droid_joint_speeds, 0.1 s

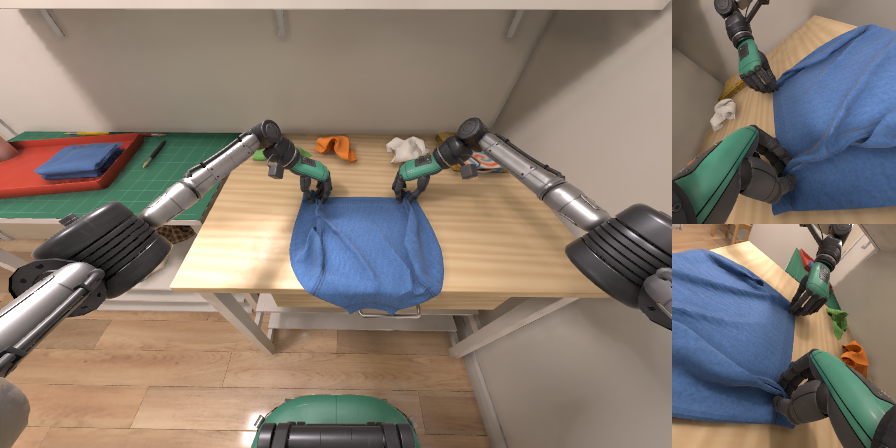R joints 78 32 -62 49 100 -73 -71, 645 -200 17, 2 0 -100, 21 98 0, 7, tips 15 37 125, 21 61 126, 4 56 126, -13 54 122, -28 54 110. L joints 76 17 -59 51 88 -69 -57, 643 53 17, 0 -1 -100, -21 98 -1, 9, tips 15 -34 125, 21 -60 126, 4 -56 126, -13 -50 122, -28 -56 110. Torso joints 191. Base. Head 0 38. Camera 167 0 453, 66 0 -75, 0 -100 0

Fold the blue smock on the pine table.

[0.00, 0.00, 0.00, 0.00, 0.00, 0.00, 0.00, 1.00, 0.000, 0.000, 0.000, 0.000, 0.000, 0.000, 0.000, 0.000, 0.000, 0.000, -0.016, 0.000, 0.000, 0.000, 0.000, 0.00, 0.00, 0.00, 0.00, 0.00, 0.00, 0.00, 0.99, 0.001, -0.018, 0.001, 0.000, 0.000, 0.000, 0.000, 0.000, 0.000, 0.000, 0.000, 0.000, -0.001, 0.019, 0.000, 0.000, 0.000, 0.000, 0.00, 0.00, 0.00]
